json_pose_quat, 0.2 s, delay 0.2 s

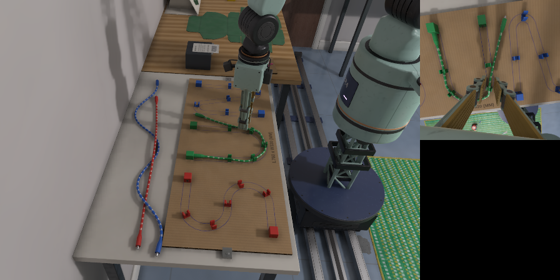R 565 263 48, -1 0 -100, -27 -96 0, 25. Camera 677 1102 757, 0 -72 -70, -100 -4 4
{"arm": {"position": [0.565, 0.263, 0.048], "rotation": [0.001, 0.990, -0.138, -0.006], "gripper": 0.025}}

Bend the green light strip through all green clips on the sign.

{"arm": {"position": [0.564, 0.263, 0.029], "rotation": [-0.003, 0.990, -0.137, -0.028]}}
